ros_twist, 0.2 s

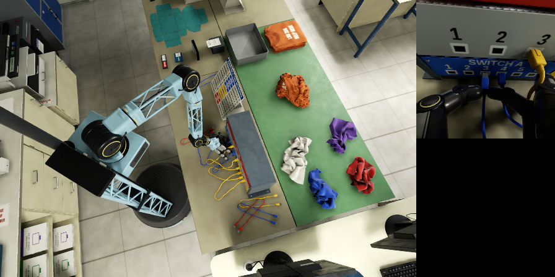R 524 -398 44, 47 -57 -67, -75 -66 4, 6, tips 0 -17 158, 30 104 173, 0 12 161, -30 114 166. Camera -26 -639 1659, 30 22 -93, 48 -88 -5

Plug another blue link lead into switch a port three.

twist: {linear: {x: -0.011, y: 0.012, z: 0.001}, angular: {x: -0.02, y: 0.02, z: 0.03}}
gripper: {position: 0.000}
thumb: {thumb_x: 0.000, thumb_y: 0.000, thumb_z: 0.000}
index: {index_x: 0.000, index_y: 0.000, index_z: 0.000}
middle: {middle_x: 0.000, middle_y: 0.000, middle_z: 0.000}
ring: {ring_x: 0.000, ring_y: 0.000, ring_z: 0.000}
